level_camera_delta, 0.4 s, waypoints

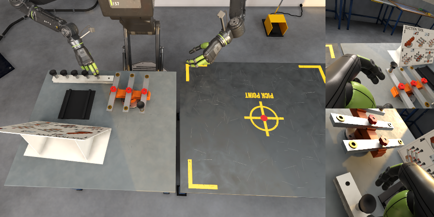R -418 854 695, -1 100 0, 52 0 -85, 55, tips 15 12 124, 24 81 125, 6 82 125, -10 41 66, -21 39 59. L 111 672 603, -80 57 17, 21 0 98, 44, tips 15 -17 124, 24 -76 125, 7 -76 125, -10 -40 66, -21 -39 60. Base. Camera 965, -2 89 45, 100 3 0

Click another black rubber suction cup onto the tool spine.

R498509493500500500501t500500500i500500500m500501500r500500500l501500500 L501500500500501500499t500499500i500500500m500500500r500500500l500500500 B500500500
